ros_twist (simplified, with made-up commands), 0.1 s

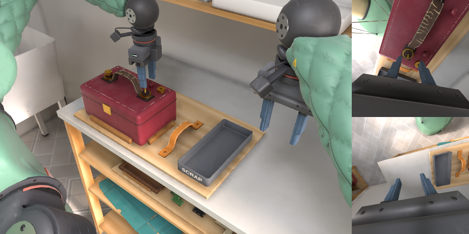R 503 -381 311, 0 0 -100, -16 99 0, 50. L 533 83 198, 0 0 -100, 92 40 0, 45. Camera 61 -595 708, 51 59 -63, 75 -66 -1

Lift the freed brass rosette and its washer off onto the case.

right_twist: {linear: {x: 0.000, y: 0.000, z: 0.000}, angular: {x: 0.00, y: 0.00, z: 0.00}}
right_gripper: {position: 0.050}
left_twist: {linear: {x: -0.026, y: 0.004, z: -0.066}, angular: {x: 0.00, y: -0.01, z: -0.64}}
left_gripper: {position: 0.045}
